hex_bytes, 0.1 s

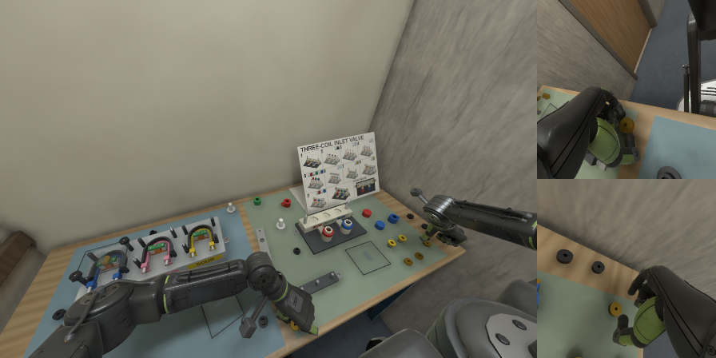R 601 582 384, 0 100 0, 99 0 12, 21, tips 17 22 106, 17 72 108, 7 43 74, -10 40 66, -22 39 60. L 70 617 145, 0 100 0, -92 0 39, 17, tips 17 -24 106, 17 -69 108, 7 -44 74, -10 -40 66, -21 -39 59. Base. Camera 1454, 0 61 79, 100 0 0

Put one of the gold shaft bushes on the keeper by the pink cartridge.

800800800800800800C6D800800800800800800800800800800800800800800800800800800800800800DEC800800800806820800800800800800800800800800800800800800
